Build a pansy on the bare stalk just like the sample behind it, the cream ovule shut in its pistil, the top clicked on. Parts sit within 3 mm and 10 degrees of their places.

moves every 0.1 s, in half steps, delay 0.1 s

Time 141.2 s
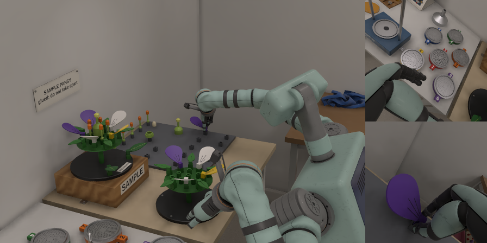C524 R519716725484599507543500590003t513528605i513550606m506537562e584665668 L509658491505548588573438529080t513510603i518411604m503411605e552681423

R503484499
R501468496t501505499m500500498
R502448494
R506432489500498500500
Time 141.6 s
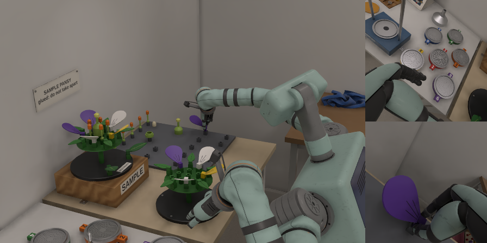C524 R519712725484599507543500590003t513527604i513548606m506537559e585662668 L509658491505548588573438529080t513510603i518411604m503411605e552681423

R512418466502496501500t501505499i501495499m500500499
R519414441502492501500
R523424419500490500500
R522438404499490502500
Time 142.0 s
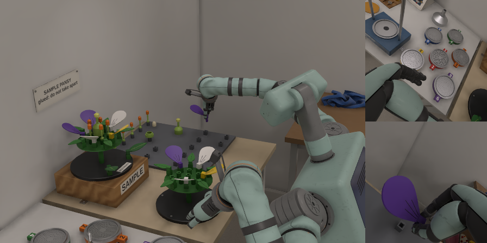C524 R522695715483598508538499592003t513527605i514548606m506537558e594653669 L509658491505548588573438529080t513510603i518411604m503411605e552681423

R520450399499488502500e537462498
R517458394500486500500
R512464390498486499500
R507468388497486501500
